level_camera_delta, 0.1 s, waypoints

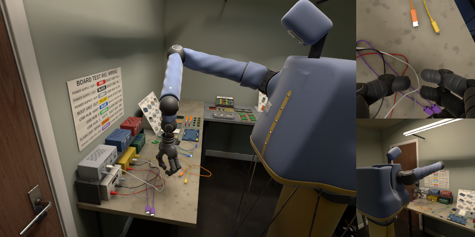R -28 628 794, -1 100 0, 70 1 -71, 15, tips 0 -20 159, 15 17 160, -15 18 160. Base. Camera 739, 2 38 92, 100 -5 0

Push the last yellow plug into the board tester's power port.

R582550543501447499499t500500500i500500500m500500500 B500500500
